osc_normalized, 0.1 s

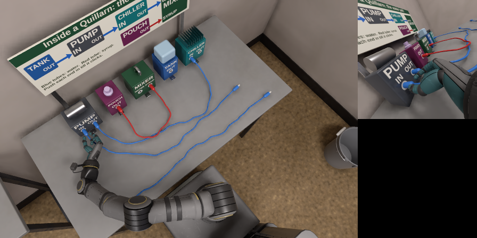R 590 238 58, 98 0 -21, 0 -100 0, 9, tips 13 24 104, 13 55 105, 5 36 64. Base. Camera 110 151 1139, 27 -23 -94, -62 -79 2

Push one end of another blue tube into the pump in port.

[-0.033, -0.073, 0.039, 0.003, 0.016, -0.037, 0.78, 0.000, 0.000, 0.000, 0.000, 0.000, 0.000, 0.000, 0.000, 0.000, 0.000, 0.000, 0.000]
